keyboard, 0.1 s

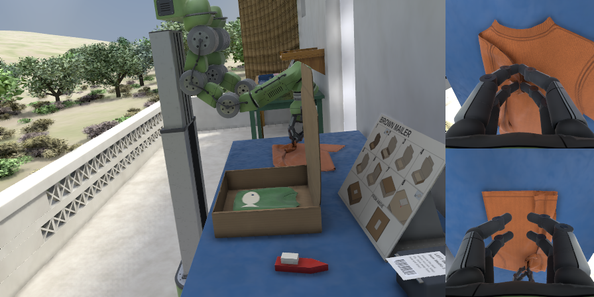R 285 399 1516, 0 100 0, -99 0 12, 25, tips 19 -20 147, 18 20 146, -18 20 147, -18 -20 147. L 298 490 1816, -31 95 4, 94 32 -11, 0, tips 19 3 147, 18 -6 148, -18 -7 148, -18 8 148. Base. Camera 544, -3 26 96, 99 12 0

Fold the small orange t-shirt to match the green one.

R> x1 L> d6 f6 s1 j1
